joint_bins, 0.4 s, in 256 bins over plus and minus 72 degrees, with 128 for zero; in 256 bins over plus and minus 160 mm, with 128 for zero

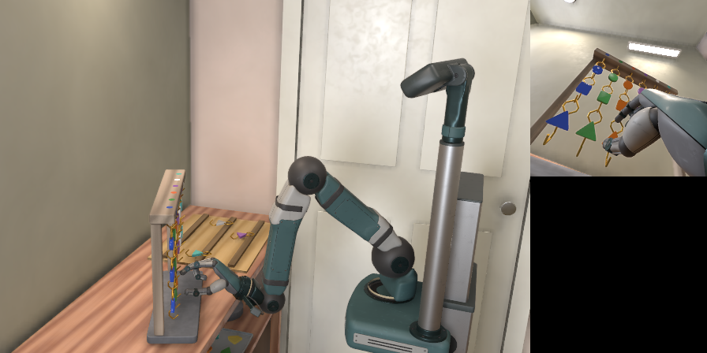R joints -28 40 132 -109 15, 535 284 93, 78 60 -17, 28 -8 96, 21, tips 15 22 125, 15 73 126, 6 43 73. Torso joints 468. Base. Camera -97 1491 798, 32 -90 -30, -94 -34 3

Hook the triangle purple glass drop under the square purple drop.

124 119 143 128 128 58 128 128 128 128 128 128 128 128 128 128 128 128 128
